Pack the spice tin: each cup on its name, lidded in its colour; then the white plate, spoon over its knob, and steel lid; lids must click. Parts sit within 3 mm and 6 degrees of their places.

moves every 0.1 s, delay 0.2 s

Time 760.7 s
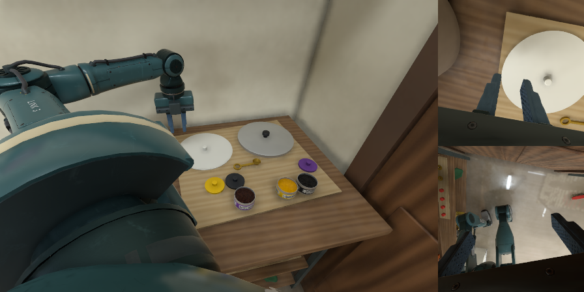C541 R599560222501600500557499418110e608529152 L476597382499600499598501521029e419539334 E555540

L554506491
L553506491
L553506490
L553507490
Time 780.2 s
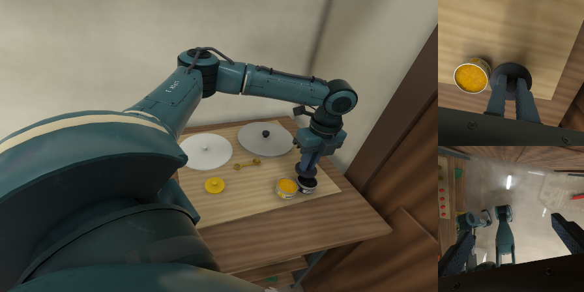C541 R599561222501600500557499418110e608529152 L564602345500600500598500522014e490538353 E555540

L503509486
L501509494
L500508498
L500507499
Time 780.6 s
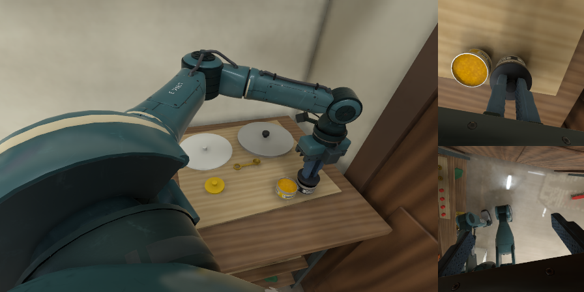C541 R599561222501600500557499418110e608529152 L565606340500600500598500522014e492540353 E555540

L500506500
L500507501e501499500
L500509500
L500509500
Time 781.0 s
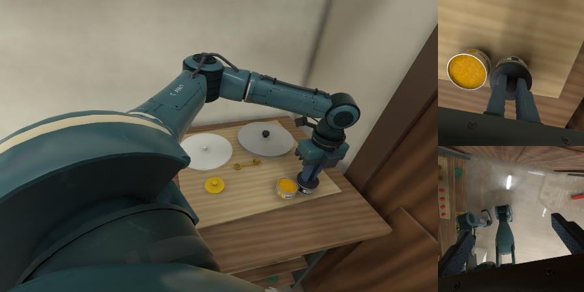C541 R599561222501600500557499418110e608529152 L565608340500600500598500522014e493540353 E555540

L499509500
hold
L499509500
hold
L499507500
L499499500
L499488500
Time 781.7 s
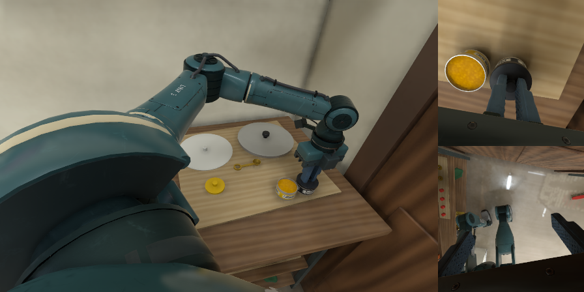C541 R599561222501600500557499418110e608529152 L565609340500600500598500522014e493541353 E555540

L500472500
L497463500
L480469503
L461479505500501500500
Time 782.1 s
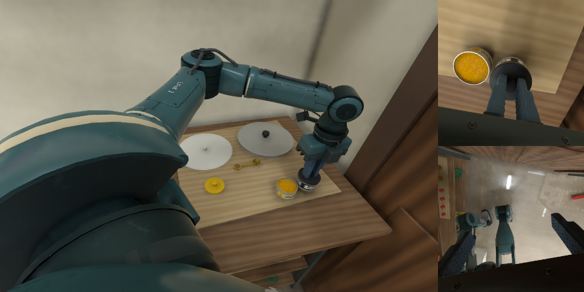C541 R599561222501600500557500418110e608529152 L564598340500600500598500522014e491537353 E555540

L450486507
L447489507e447496502
L447492507
L447493507
